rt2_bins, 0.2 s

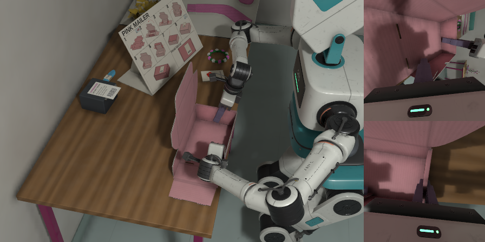R 398 -96 26, 27 -6 -96, -19 -98 0, 9. L 387 99 25, -15 -77 -62, -12 -60 79, 0. Base. Camera 437 1169 1247, 6 -71 -70, -100 -8 0

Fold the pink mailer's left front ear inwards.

0 128 128 129 128 128 128 244 152 131 129 127 123 135 255 128 128 128
